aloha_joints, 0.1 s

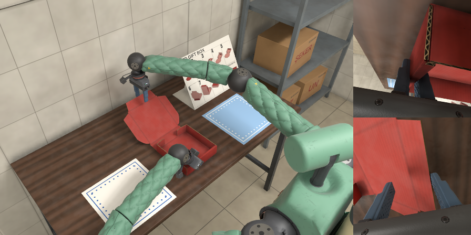R joints 102 10 -94 51 -77 99 -48, 990 -2 159, -7 0 -100, 100 -1 -7, 61. L joints 77 51 -77 133 93 -58 -11, 553 22 33, -1 -65 -76, 100 -1 0, 9. Torso joints 457. Base. Camera -81 777 1214, 53 -51 -68, -70 -72 0
[1.344, 0.885, -1.340, 2.323, 1.620, -1.016, -0.190, 0.08, 1.780, 0.180, -1.638, 0.896, -1.348, 1.723, -0.839, 0.55, 0.457, 0.000, 0.000, 0.000]

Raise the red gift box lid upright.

[1.342, 0.883, -1.345, 2.321, 1.608, -1.016, -0.186, 0.00, 1.781, 0.177, -1.636, 0.890, -1.340, 1.735, -0.843, 0.54, 0.456, 0.000, 0.000, 0.000]
